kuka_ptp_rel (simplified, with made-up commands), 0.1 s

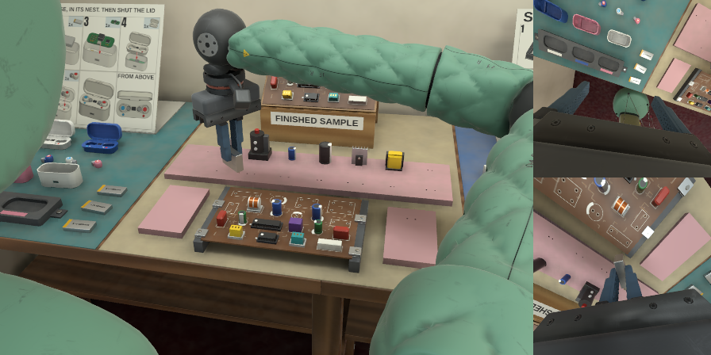R joints 92 32 -85 103 -87 96 29, 751 -33 912, 0 0 -100, -68 74 -1, 13. L joints 93 54 -65 111 102 -115 60, 679 293 1086, 0 0 -100, 0 -100 0, 110. Torso joints 502. Camera -57 -213 1350, 85 12 -52, 12 -99 -4

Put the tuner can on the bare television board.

R: PTP_REL {A1 -0.37, A2 0.86, A3 0.13, A4 1.39, A5 -0.14, A6 0.06, A7 -7.67}
R: GRIP(0.2)
